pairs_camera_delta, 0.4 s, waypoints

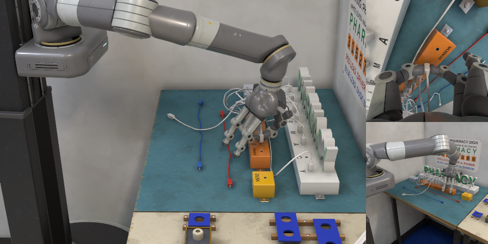R 224 50 1722, -9 84 54, -89 18 -43, 6, tips 0 -17 157, 30 95 176, 0 13 159, -30 95 176. Base. Camera 1660, -3 -90 -44

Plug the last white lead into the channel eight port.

position x=+0 y=+8 z=+4 grip=-6 thumb thumb_x=+0 thumb_y=+15 thumb_z=-9 index index_x=+0 index_y=+0 index_z=+0 middle middle_x=+0 middle_y=-25 middle_z=-16 ring ring_x=+0 ring_y=+0 ring_z=+0 | base forward=+0 left=+0 turn_left=+0.0
